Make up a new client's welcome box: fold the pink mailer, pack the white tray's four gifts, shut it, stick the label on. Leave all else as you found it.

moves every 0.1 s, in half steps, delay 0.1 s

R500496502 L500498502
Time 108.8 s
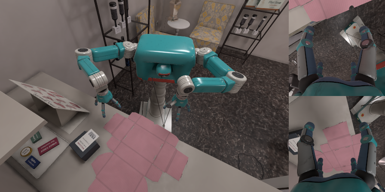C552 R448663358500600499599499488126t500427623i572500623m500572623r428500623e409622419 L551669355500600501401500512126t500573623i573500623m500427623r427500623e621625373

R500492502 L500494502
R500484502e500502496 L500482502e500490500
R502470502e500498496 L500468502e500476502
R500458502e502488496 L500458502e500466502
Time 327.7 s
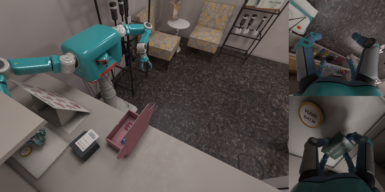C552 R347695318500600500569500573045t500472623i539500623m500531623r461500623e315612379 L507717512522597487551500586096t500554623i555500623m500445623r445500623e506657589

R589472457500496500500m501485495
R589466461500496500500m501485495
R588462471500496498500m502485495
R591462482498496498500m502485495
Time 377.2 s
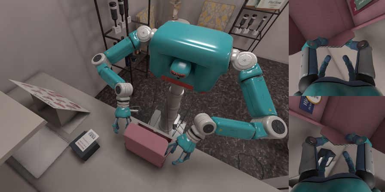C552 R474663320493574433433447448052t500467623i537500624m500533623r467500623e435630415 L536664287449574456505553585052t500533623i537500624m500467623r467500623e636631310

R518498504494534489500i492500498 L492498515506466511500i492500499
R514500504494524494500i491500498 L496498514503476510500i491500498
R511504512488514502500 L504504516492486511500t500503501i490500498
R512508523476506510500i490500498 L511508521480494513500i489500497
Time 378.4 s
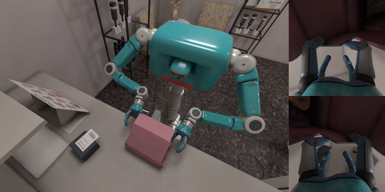C552 R483673332469522408439421502052t500468623i537500624m500533623r467500623e446656431 L541674301441522422464579550052t500533623i537500624m500467623r467500623e643658329

R505510504493498517500t500495501i483500495 L504504507474504484500t500512500i490500496m500493500r493500500
R504502500503496523500i482500495 L502494508467506459500t500513500i491500496
R502496499505498518500t500496501 L503486510463506447500t500511500i494500497e491474471
L507484517467506450500i497500499e491472471
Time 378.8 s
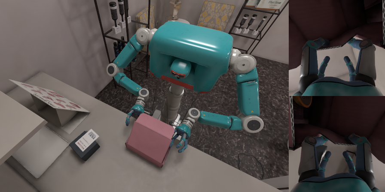C552 R484675333468511406452413506054t500465623i532500623m500533623r467500623e448659432 L542675303440512421480594529067t500542623i531500621m500461623r462500623e644659331

Rt500498501 L517482536475506466500t500500501i501500500e504486486
Rt500499501 L530482552486504482500t500495500i502500501e516500505
Ri488500496 L548486545493502490500t500494500i506500502e537498510
Rt500499500i489500496 L562484524498500492500t500502500i514500502m500494500r493500500e554480503
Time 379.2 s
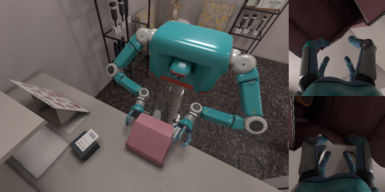C552 R484675333468511406453412506055t500465624i531500623m500533623r467500623e448659432 L546672311440513421503599514069t500543623i532500621m500460623r461500623e645656328

Rt500501500 L562472497516504487500t500504500i513500501m500493500
Ri490500497 L549456477533506480500
Rt500501500i491500497 L523448474540508477500
L500448482542508473500e495404439
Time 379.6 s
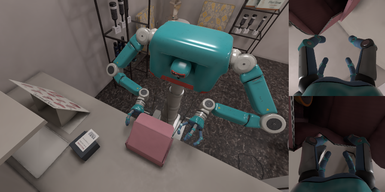C552 R484675333468511406453412506054t500466624i530500622m500533623r467500623e448659432 L558666310441532426515595528078t500546623i545500623m500454623r455500623e656646324

Ri492500498 L489448488546510471500e480398441
Rt500501499 L487452489545510469500e475396448
Ri492500498 L485456490545512469500
Ri492500498 L478458489546516467500
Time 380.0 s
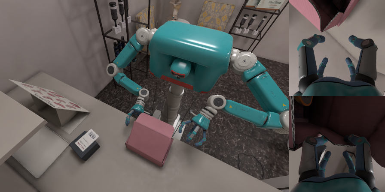C552 R484675333468511406453412506052t500467623i531500623m500533623r467500623e448659432 L556656307446564446536576554079t500546623i546500623m500454623r454500623e654624313

Ri493500498 L471464493548522463500
L461472495547530460500
Ri493500499 L451482501546538458500
Ri494500499 L443490503543544457500
